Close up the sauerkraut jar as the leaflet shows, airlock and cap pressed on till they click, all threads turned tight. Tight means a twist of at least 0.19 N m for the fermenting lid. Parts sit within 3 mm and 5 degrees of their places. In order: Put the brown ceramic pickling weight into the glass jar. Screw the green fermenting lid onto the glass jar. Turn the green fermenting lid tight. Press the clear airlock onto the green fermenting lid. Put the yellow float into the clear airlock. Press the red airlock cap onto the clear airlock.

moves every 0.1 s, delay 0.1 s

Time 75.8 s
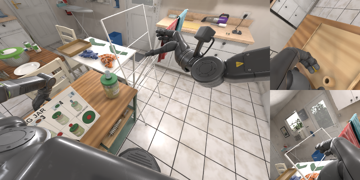C550 R519544346419527551542467585096t515488623i521606624m504606625r487607622l472604602e602501264 L351650332505600493573502569037t515479624i524427625m506427625r490460566l478461559e376561287

L491509466503480502500
L492508465503480502500
L492508466502480502500
L493507468502481502500
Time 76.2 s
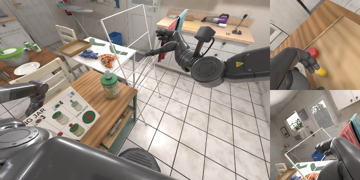C550 R519544346419527551542467585096t515488623i521606624m504606625r487607622l472604602e602501264 L347654318503600498551501586037t515479624i524427625m506427625r490460566l478461559e373558282

L494506474502484502500
L496503480501489502500
L499501489500494501500
hold
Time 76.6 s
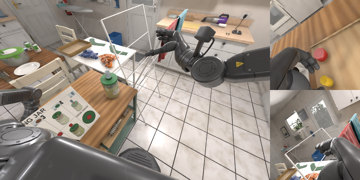C550 R519544346419527551542467585096t515488623i521606624m504606625r487607622l472604602e602501264 L344657309500600500532500595037t515479624i524427625m506427625r490460566l478461559e372556279

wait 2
L501499500
hold
L501499500
hold
L501499500
hold
L501499500
L501499500
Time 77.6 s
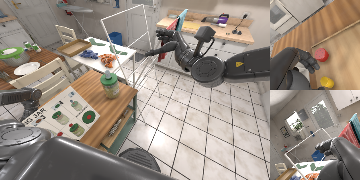C550 R519544346419527551542467585096t515488623i521606624m504606625r487607622l472604602e602501264 L344657309500600500532500595037t515479624i524427625m506427625r490460566l478461559e372556279

hold
L501505500
L501511500
R501499500 L501516499
L501515499t500498500i500502500m500503500
L501512499t500495500i500504500m500505500
